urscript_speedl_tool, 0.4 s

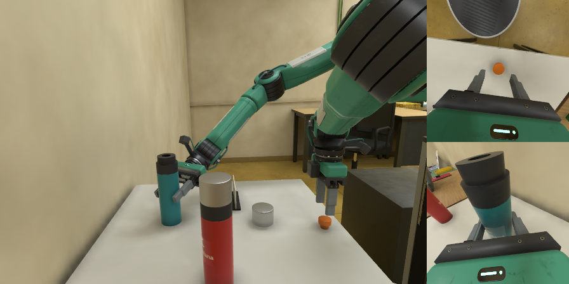R -137 305 676, -52 34 -79, -84 0 55, 57. L 274 322 623, -1 100 0, -4 0 -100, 58. Camera 388, -1 23 97, 100 4 0

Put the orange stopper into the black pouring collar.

speedl(in_tool([0.000, 0.000, 0.000, 0.00, 0.00, 0.00]), a=5) # right
rq_move(163) # right
speedl(in_tool([0.001, 0.000, 0.011, 0.00, 0.00, 0.00]), a=5) # left
rq_move(121) # left
